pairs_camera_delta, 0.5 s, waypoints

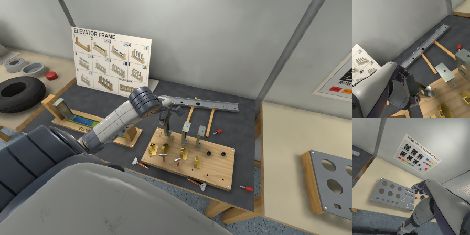R 580 130 80, 0 62 79, 56 -65 51, 96, tips 15 -12 123, 21 106 124, 4 106 125, -13 107 122, -28 104 102. L -44 2 659, 0 62 79, -31 75 -59, 28, tips 15 -17 124, 15 -75 125, 6 -45 63, -10 -41 56, -22 -41 51. Base. Camera 699, 0 -62 -79

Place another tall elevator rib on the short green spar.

R: position x=-1 y=+0 z=+0 rotation rx=+0.0 ry=+0.0 rz=-0.1 | L: position x=-101 y=-66 z=-9 rotation rx=-0.1 ry=+0.0 rz=+0.0 grip=-15 thumb thumb_x=+1 thumb_y=-18 thumb_z=-3 index index_x=+2 index_y=+19 index_z=-4 middle middle_x=+0 middle_y=+0 middle_z=+0 ring ring_x=+0 ring_y=-1 ring_z=-1 little little_x=+0 little_y=+0 little_z=+0 | base forward=+0 left=+0 turn_left=+0.0
